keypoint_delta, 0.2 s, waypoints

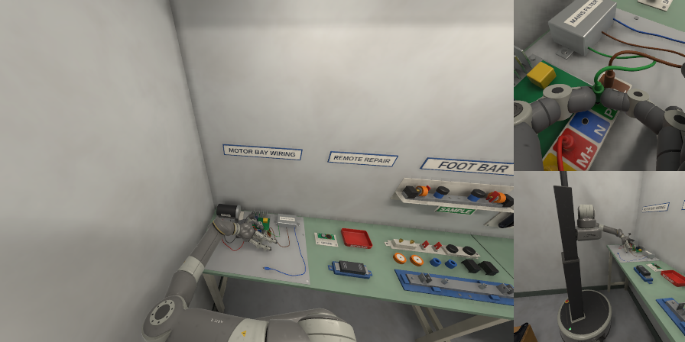R 41 848 580, 81 50 30, 35 0 -94, 4, tips 0 -16 158, 30 95 176, 0 11 161, -30 94 176. Base. Camera 1741, 0 60 80, 100 0 0

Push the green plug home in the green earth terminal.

R500503499501500496498500505t500512493i500500500m500482489r500500500 B500500500
